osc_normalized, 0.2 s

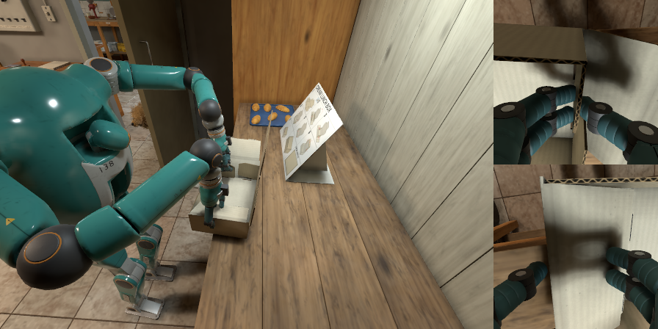R 482 -100 73, -1 9 -100, 3 100 9, 54, tips 0 -35 146, 12 35 147, -12 36 147. L 476 141 56, 21 0 -98, 5 100 1, 0, tips 0 8 145, 12 -6 145, -12 -7 147. Base. Camera 614 -509 599, -8 78 -62, 99 11 2

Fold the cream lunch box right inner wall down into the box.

[0.001, 0.012, -0.050, -0.030, -0.041, -0.011, 0.30, 0.000, 0.031, -0.002, 0.000, -0.031, -0.002, 0.000, -0.034, 0.001, 0.000, 0.000, 0.000, 0.000, 0.000, 0.000, 1.00, 0.000, 0.000, 0.000, 0.000, 0.000, 0.000, 0.000, 0.000, 0.000, 0.000, 0.000, 0.000]
